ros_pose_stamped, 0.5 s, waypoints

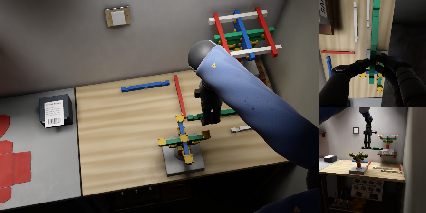R 733 -263 261, -5 -3 -100, -89 -45 6, 10, tips 0 -17 176, 15 16 178, -15 16 178. Base. Camera 169 -286 1343, 44 15 -88, 30 -95 -1
pose: {position: {x: 0.7334, y: -0.2635, z: 0.2609}, orientation: {x: 0.851, y: -0.525, z: -0.014, w: 0.027}}
gripper: {position: 0.0101}
thumb: {thumb_x: 0.0000, thumb_y: -0.0166, thumb_z: 0.1760}
index: {index_x: 0.0152, index_y: 0.0159, index_z: 0.1780}
middle: {middle_x: -0.0152, middle_y: 0.0159, middle_z: 0.1777}
base: {forward: 0.0000, left: 0.0000, turn_left: 0.000}

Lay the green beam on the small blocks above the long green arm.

pose: {position: {x: 0.6676, y: -0.2007, z: 0.2477}, orientation: {x: 0.851, y: -0.524, z: -0.013, w: 0.027}}
gripper: {position: 0.0000}
thumb: {thumb_x: 0.0000, thumb_y: -0.0060, thumb_z: 0.1716}
index: {index_x: 0.0152, index_y: 0.0074, index_z: 0.1751}
middle: {middle_x: -0.0152, middle_y: 0.0075, middle_z: 0.1749}
